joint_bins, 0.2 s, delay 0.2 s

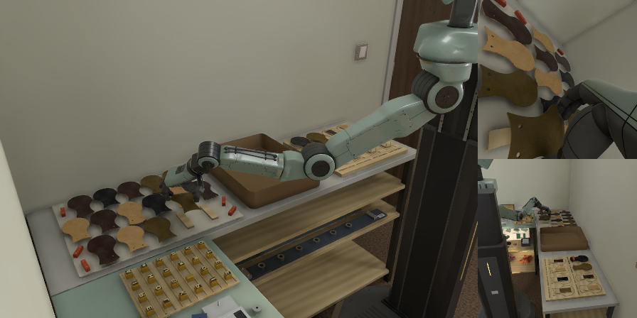R joints 30 52 51 -30 -70 11, 711 -490 96, -26 -29 -92, 69 -72 4, 81, tips 19 7 149, 30 109 150, 8 106 150, -13 49 76. Torso joints 593. Base. Camera 1223 666 879, -49 -75 -45, -83 55 -2

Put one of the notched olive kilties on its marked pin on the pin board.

135 115 166 134 108 107 176 128 127 128 128 128 128 128 128 128 128 128 128 128 128 128 128
